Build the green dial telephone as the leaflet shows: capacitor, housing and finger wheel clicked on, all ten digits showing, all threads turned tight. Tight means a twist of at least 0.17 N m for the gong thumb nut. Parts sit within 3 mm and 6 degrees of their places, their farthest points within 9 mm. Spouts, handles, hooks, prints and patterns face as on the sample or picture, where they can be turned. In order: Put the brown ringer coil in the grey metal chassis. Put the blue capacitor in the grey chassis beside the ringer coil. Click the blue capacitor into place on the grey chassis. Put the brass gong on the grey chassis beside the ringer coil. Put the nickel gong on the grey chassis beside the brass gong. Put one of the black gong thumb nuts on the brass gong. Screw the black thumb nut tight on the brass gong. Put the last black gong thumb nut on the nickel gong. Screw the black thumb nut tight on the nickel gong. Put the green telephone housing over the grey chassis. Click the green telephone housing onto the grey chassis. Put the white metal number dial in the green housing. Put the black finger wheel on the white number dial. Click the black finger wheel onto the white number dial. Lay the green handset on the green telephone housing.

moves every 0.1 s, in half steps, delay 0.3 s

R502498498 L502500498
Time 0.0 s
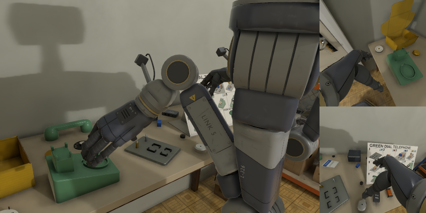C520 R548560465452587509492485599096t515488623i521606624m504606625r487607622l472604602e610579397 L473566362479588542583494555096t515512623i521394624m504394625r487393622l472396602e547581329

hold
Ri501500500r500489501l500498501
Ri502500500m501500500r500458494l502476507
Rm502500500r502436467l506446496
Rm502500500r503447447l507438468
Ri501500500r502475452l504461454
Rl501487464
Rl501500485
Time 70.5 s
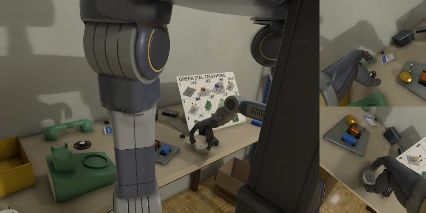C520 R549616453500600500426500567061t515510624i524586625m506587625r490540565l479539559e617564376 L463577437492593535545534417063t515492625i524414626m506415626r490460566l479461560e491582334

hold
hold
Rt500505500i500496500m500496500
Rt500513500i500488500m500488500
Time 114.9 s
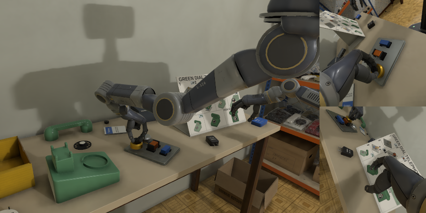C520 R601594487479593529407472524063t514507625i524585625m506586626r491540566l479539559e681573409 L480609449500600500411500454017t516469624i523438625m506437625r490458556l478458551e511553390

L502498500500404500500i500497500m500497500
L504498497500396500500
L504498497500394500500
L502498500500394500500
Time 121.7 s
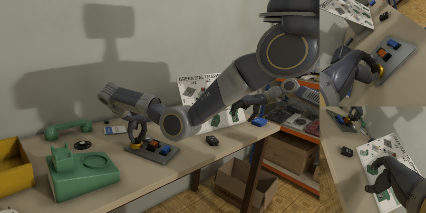C520 R601594487480593529407472524063t514507625i524585625m506586626r491540566l479539559e681573409 L480610450499600500443499418025t516473624i524435625m506432625r490458556l478459551e522567381

L502498500500396500500i500499500r500501504l500501503
L502498502500398502500r500500502l500500502
L502498502500400502500r500500502e558514508
L500496500500400500500l501500502e555504533
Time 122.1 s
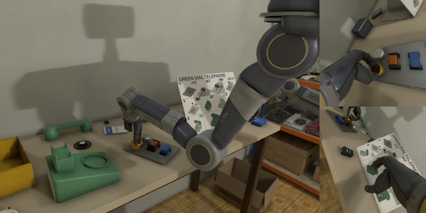C520 R601594487479593529407472524063t514507625i524585625m506586626r491540566l479539559e681573409 L480610449500600499520499402026t515474624i524433625m506432625r490459561l478460555e540577374

L502498500500404500500t500496500i500504500m500504500r500500503l501501503
L502500502500420502500t500495500i500505500
L500500500498444502500m500505500l500500502
L502498500498490500500i500501500m500501500
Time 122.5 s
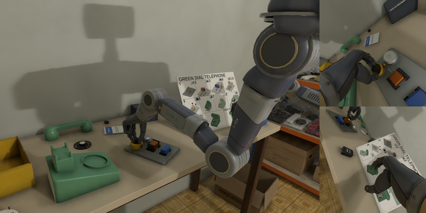C520 R601594487479593529407472524063t514507625i524585625m506586626r491540566l479539559e681573409 L480609449501600500583499444027t515474624i524432625m506432625r490459564l478461557e550579377

L502500500500536498500t501494498i499502499m500501499r500500499l500499499
L502500498500570498500r500500497l501500497
L500498498500592500500t501494498i500503499m500503499l501500497e474504470
L500498500502602500500t499494499i500505499r500500497e449498467
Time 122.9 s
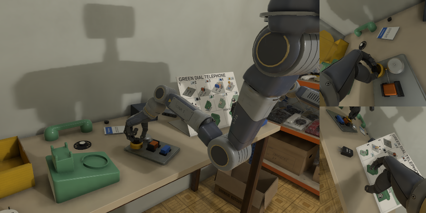C520 R601594487479593529407472524063t514507625i524585625m506586626r491540566l479539559e681573409 L480609449500600499594500466020t515471625i524436626m506436625r490459566l479461559e551579379

L500498500502604498500t499492498i500506499m500504499r500500497l500500498e435488479
L502498498500606498500t499491498m500504499l500500498
L502500498500606500500t500489497m500504499r500500497l500500498
L502500500502606500500t500488497i499506498m500505498r500500497l501499498
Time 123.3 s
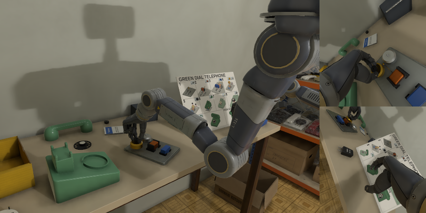C520 R601594487479593529407472524063t514507625i524585625m506586626r491540566l479539559e681573409 L480609449500600499550499413018t516470624i524436625m506436625r490460562l479461556e541578373

L502498500502606500500l500499498
L502498500500606500500m500505498r499499498l500499498
L502498498500604498500t501490497i499504499m500504499
L502498498502586498500t500496499i500502500m500501500r500499500l501500500
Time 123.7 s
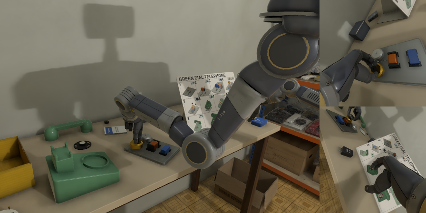C520 R601594487479593529407472524063t514507625i524585625m506586626r491540566l479539559e681573409 L480610449500600499482499402018t515469624i524437625m506437625r491460559l479460554e529572376

L504498497502558500500t500501500i500499500m500499500r501501501l500500501
L504498497500514500500t500502500i500498500m500498500
L504498497500468500500t500503500i500497500m500497500
L502500498500430502500i500497500m500497500
